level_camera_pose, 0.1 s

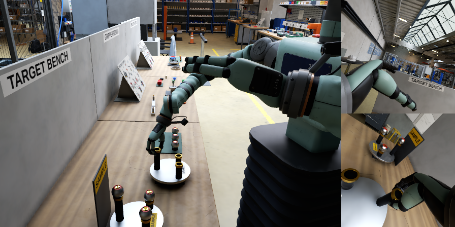R -47 558 920, 2 100 0, -72 2 -70, 18, tips 12 22 104, 20 52 105, 5 52 104. L 73 104 420, -46 23 86, 85 37 36, 81, tips 13 10 103, 18 -89 104, 3 -89 105. Base. Camera 672, 1 39 92, 100 -2 0
R488639480502600500428502430018t500500500i500500500m500500500 L518526355454523586585537536081t500500500i500500500m500500500 B500500500

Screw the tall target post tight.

R488639480501600500404501471003t503515496i498490497m500494497 L519526355454523586585537536081
